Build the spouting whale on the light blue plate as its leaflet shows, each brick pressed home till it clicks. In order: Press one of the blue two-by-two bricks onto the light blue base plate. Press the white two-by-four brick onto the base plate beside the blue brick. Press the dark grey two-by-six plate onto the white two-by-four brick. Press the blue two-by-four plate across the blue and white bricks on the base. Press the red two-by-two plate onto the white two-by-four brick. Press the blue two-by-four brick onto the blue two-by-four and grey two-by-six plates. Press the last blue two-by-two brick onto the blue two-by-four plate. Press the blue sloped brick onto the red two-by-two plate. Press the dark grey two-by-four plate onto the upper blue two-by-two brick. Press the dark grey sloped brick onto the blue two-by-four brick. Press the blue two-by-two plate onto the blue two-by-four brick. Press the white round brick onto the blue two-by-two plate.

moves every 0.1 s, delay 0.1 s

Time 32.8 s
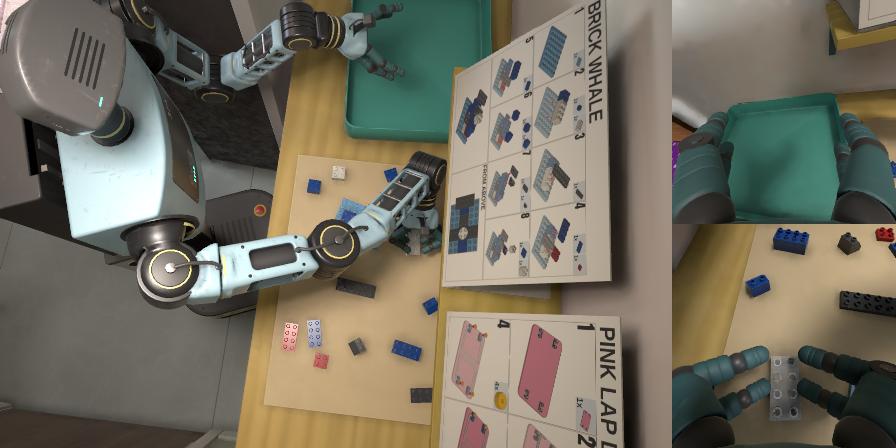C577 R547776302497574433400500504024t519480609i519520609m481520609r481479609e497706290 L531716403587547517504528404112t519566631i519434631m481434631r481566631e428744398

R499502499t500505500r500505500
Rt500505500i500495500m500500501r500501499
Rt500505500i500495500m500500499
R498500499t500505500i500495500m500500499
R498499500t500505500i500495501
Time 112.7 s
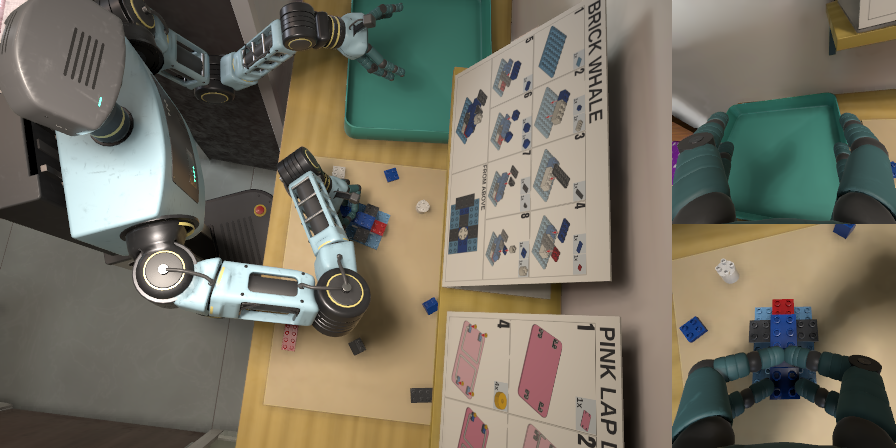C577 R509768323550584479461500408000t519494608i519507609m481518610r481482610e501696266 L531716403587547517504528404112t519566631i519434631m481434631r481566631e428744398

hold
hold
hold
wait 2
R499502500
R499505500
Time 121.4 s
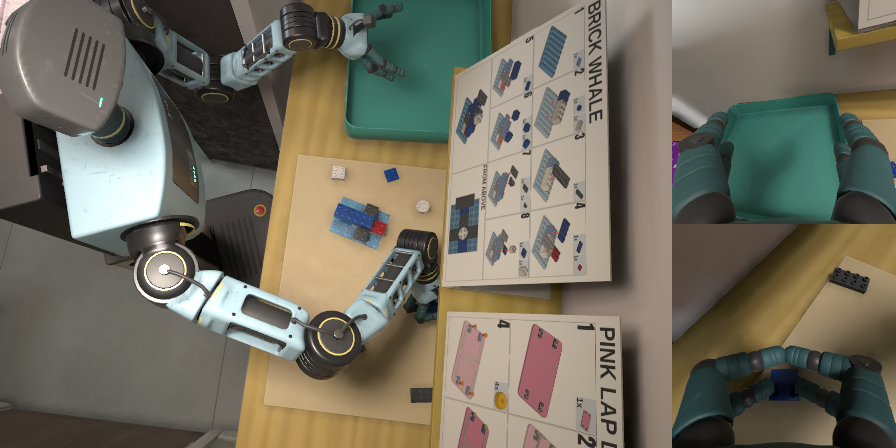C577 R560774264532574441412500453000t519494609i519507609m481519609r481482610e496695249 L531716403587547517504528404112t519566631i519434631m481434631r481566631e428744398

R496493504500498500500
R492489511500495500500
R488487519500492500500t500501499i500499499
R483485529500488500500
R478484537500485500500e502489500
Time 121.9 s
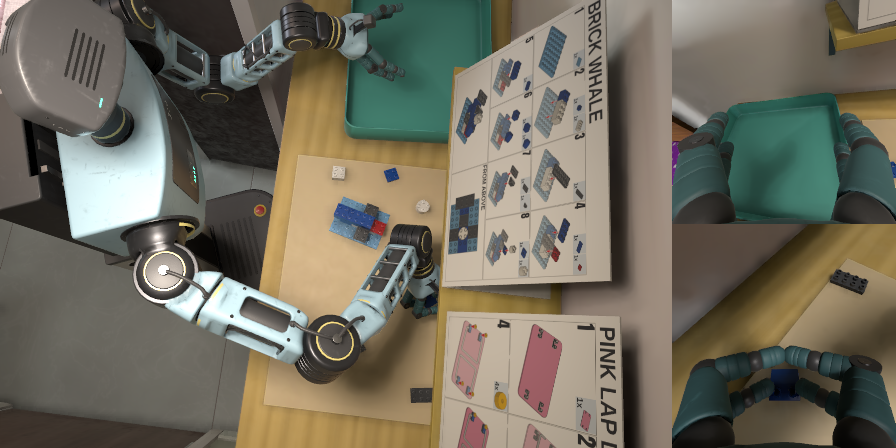C577 R556770270537574444416500445000t519494609i519507609m481519609r481482610e496692247 L531716403587547517504528404112t519566631i519434631m481434631r481566631e428744398

R474485544500482500500t500500499
R471486548500480500500
R470488550500479500500
R470490551500479500500t500501500
R471492549500480500500
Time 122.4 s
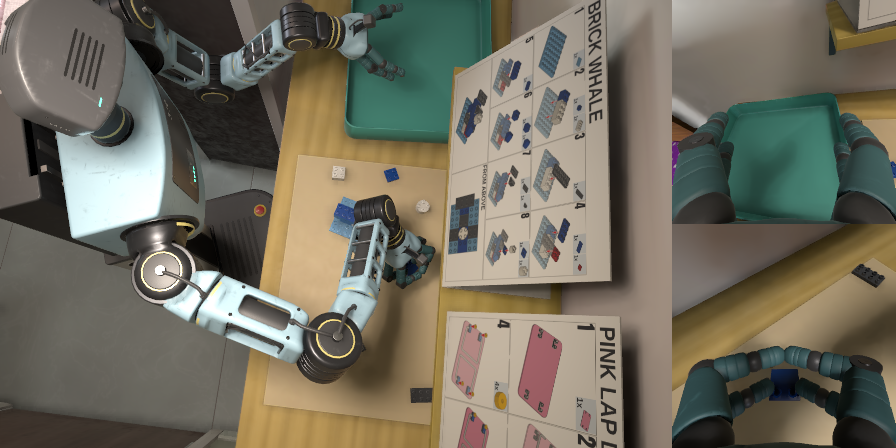C577 R546764289551574456434500425000t519494608i519507609m481519609r481482610e497689248 L531716403587547517504528404112t519566631i519434631m481434631r481566631e428744398

R472494546500481500500i500498499
R475497540500484501500
R479499534500486501500
R483502527500489500500
R487503521500491500500t500502499i500498499
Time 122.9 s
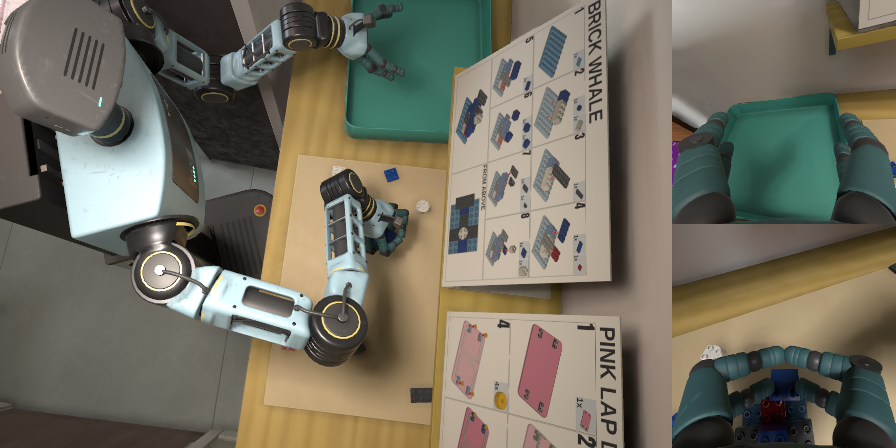C577 R535763309561574471457500410000t519494609i519507609m481519609r481482610e500690255 L531716403587547517504528404112t519566631i519434631m481434631r481566631e428744398

R490505515500494500500
R494506509500496500500
R496505505t500501499
R498503502
hold
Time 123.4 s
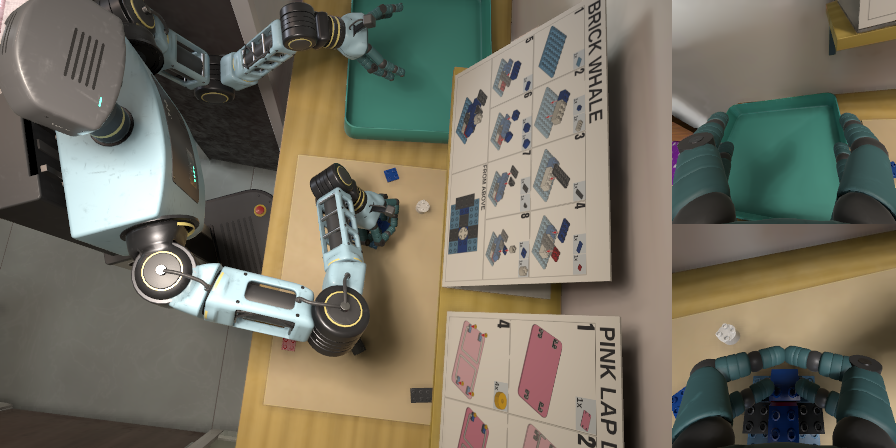C577 R532765314562574475463500407000t519494608i519507609m481519609r481482610e500692258 L531716403587547517504528404112t519566631i519434631m481434631r481566631e428744398

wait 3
Ri500499499
hold
hold
R496501501
R494503502
R494504502
R497505501
hold
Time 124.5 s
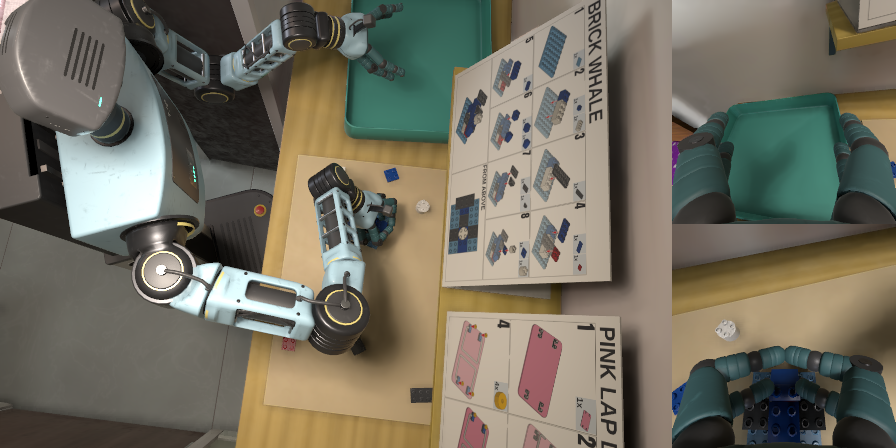C577 R531766314562574475463500407000t519494608i519507609m481519609r481482610e500693259 L531716403587547517504528404112t519566631i519434631m481434631r481566631e428744398

R499502500
hold
Ri500498499
hold
hold
R499500500
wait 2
R499499500
R499497500
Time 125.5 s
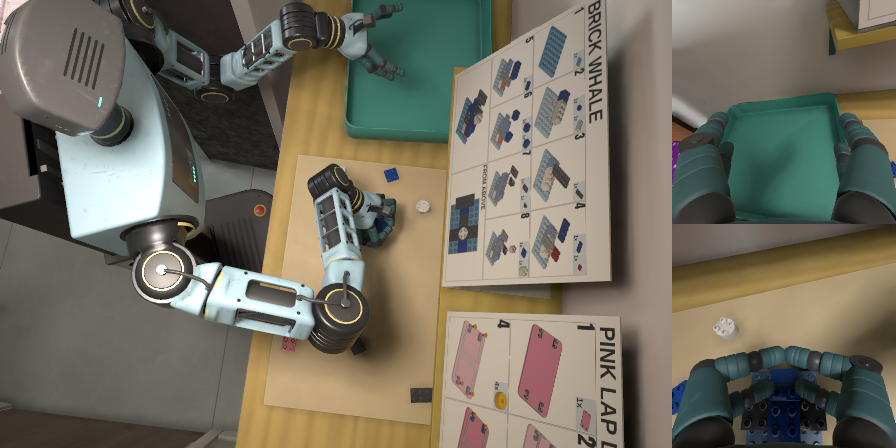C577 R531767314562574475463500407000t519494608i519507609m481519609r481482610e500693259 L531716403587547517504528404112t519566631i519434631m481434631r481566631e428744398

hold
R499497501
R499500501
hold
R499502500
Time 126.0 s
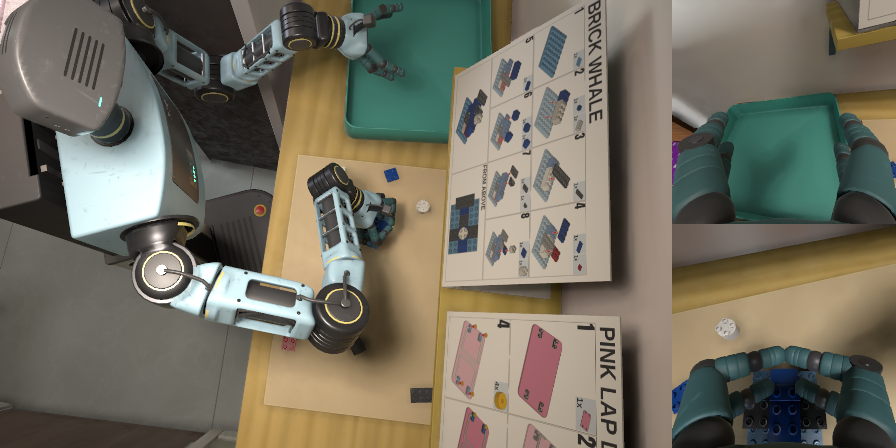C577 R531767314562574475463500407000t519494608i519507609m481519609r481482610e500693259 L531716403587547517504528404112t519566631i519434631m481434631r481566631e428744398

hold
R499501500
hold
hold
hold
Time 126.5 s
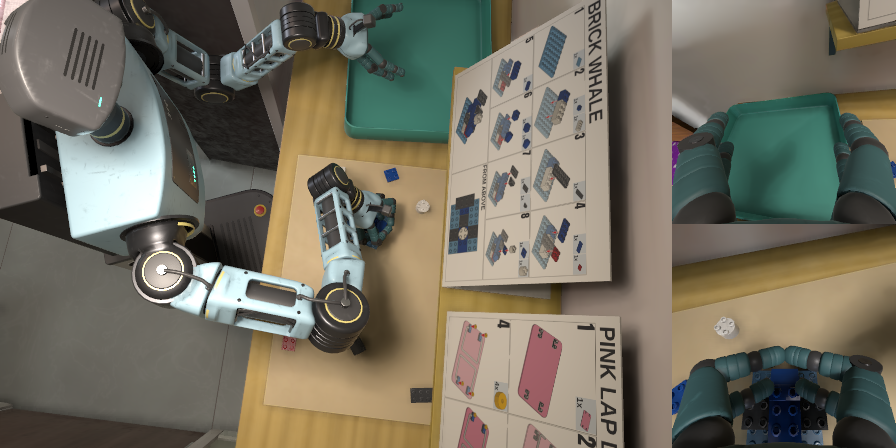C577 R531767314562574475463500407000t519494608i519507609m481519609r481482610e500693259 L531716403587547517504528404112t519566631i519434631m481434631r481566631e428744398

hold
R499502500
R499505500i500499499
R499508500
R500509499
R500510499e501501506
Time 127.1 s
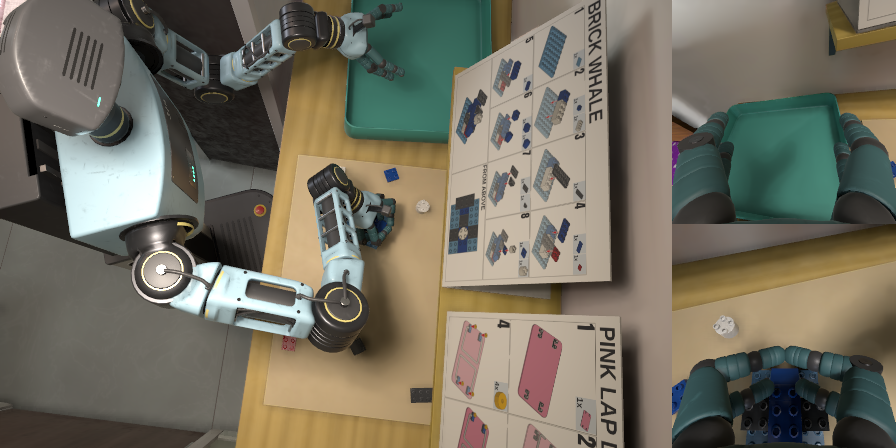C577 R531769314562574475463500407000t519494608i519507609m481519609r481483609e500694260 L530716403587547517504528404112t519566631i519434631m481434631r481566631e428744398

R499511499e500504505
R499511499e500504505
R499511499
hold
Ri500498499r500503500
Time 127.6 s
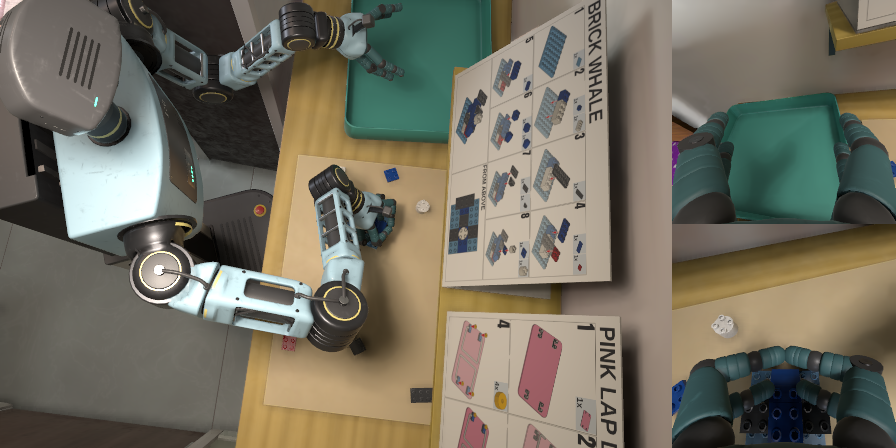C577 R531769314562575476463500407000t519494608i519508609m481519607r481483608e500693260 L530716403587547517504528404112t519566631i519434631m481434631r481566631e428744398

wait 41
Ri500499499
hold
Rt500500499
hold
hold
Rt500501500
Ri500498499
R498507499
R498504499
R498501499t500498500i500501500m500496501r500502501
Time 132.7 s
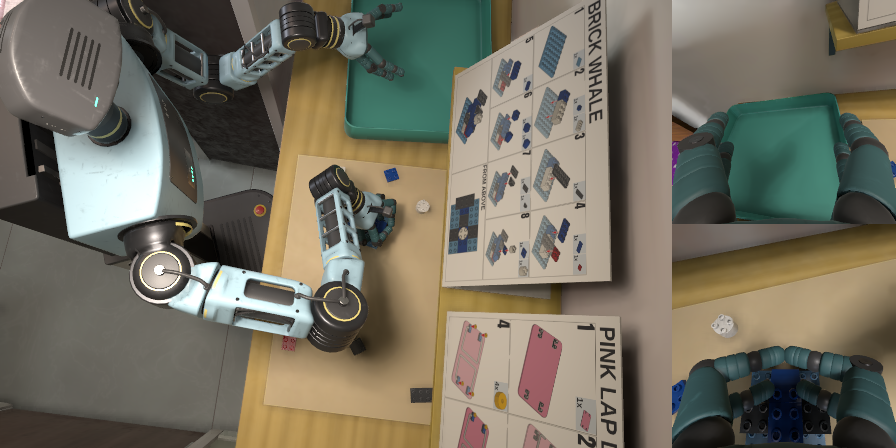C577 R531769314561575476463500407000t519494608i519507608m481519607r481483608e500693260 L530716403587547517504528404112t519566631i519434631m481434631r481566631e428744398

R498499499t500492501i500507501m500499501r500500501
R499498500t500487501i500512501m500501501r500497501
R499497500t500488501i500512501
R499494499t500493500i500508500m500502501r500497501
R499491497
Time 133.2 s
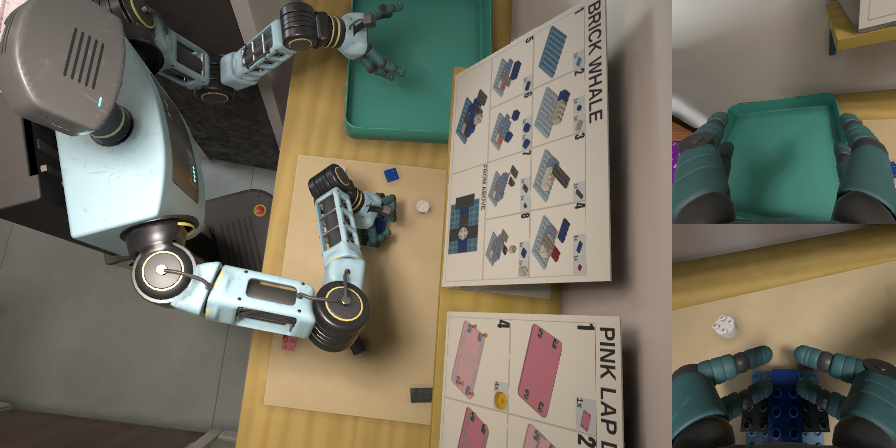C577 R531768314562574475463500407022t519481610i519519609m481520609r481480609e500693260 L531716403587547517504528404112t519566631i519434631m481434631r481566631e428744398

R502487489m500501500
R504484480500498500500
R509485466501496501500
R512488453501494502500
R515493443501493503500
